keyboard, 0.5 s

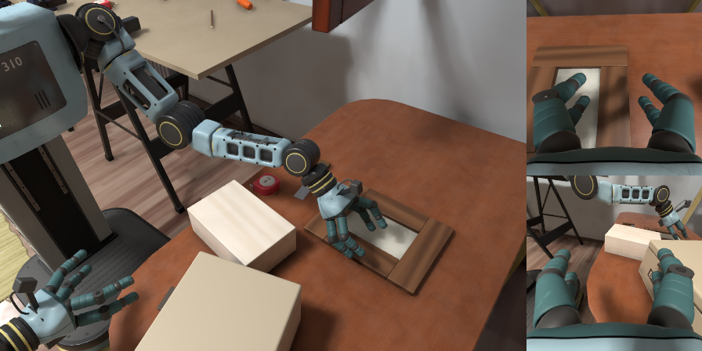R -317 552 363, 53 20 82, 84 -11 -52, 112, tips 19 -66 131, 19 66 131, -19 66 131, -19 -66 131. L 182 636 493, 59 64 -49, -66 3 -75, 74, tips 19 45 131, 19 -45 131, -19 -45 131, -19 45 131. Camera 697, -4 67 74, 100 6 0

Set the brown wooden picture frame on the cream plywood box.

L> d3 f12 x5 thumb 0 -1 0 index 0 -1 0 middle 0 -1 0 ring 0 1 0
